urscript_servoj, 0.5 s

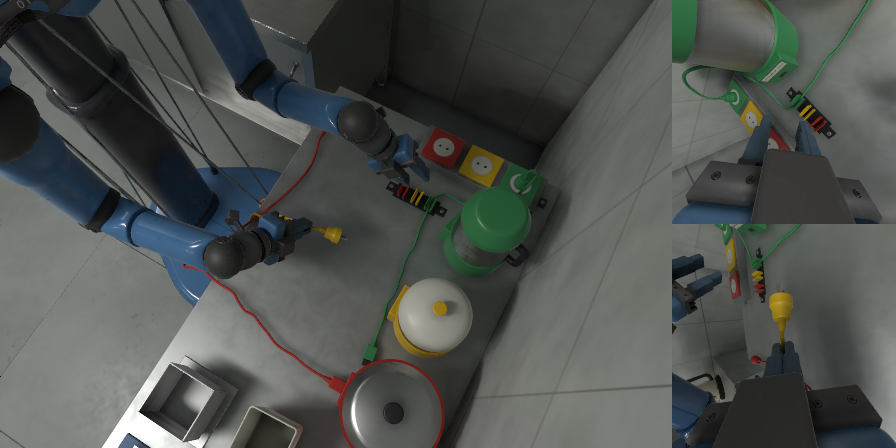R joints -7 -10 119 44 -83 11, 422 -22 114, 26 72 -64, 12 -68 -72, 5. L joints -10 9 112 -15 -89 -57, 580 187 147, 54 17 -82, -72 -40 -56, 38. Torso joints 711. Base. Camera 701 -285 1174, -20 27 -94, 86 51 -4
servoj([-0.1166, -0.1747, 2.0691, 0.7632, -1.4545, 0.1932]) # right
rq_move(240) # right
servoj([-0.1737, 0.1516, 1.9480, -0.2642, -1.5468, -0.9958]) # left
rq_move(153) # left
set_torso([0.711])
set_base([0.000, 0.000, 0.0000])

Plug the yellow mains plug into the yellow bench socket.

servoj([-0.0869, 0.0246, 1.8882, 1.0034, -1.5106, 0.1502]) # right
rq_move(239) # right
servoj([-0.2859, -0.0537, 2.1520, -0.2371, -1.3216, -1.4490]) # left
rq_move(142) # left
set_base([-0.001, 0.000, -0.0007])
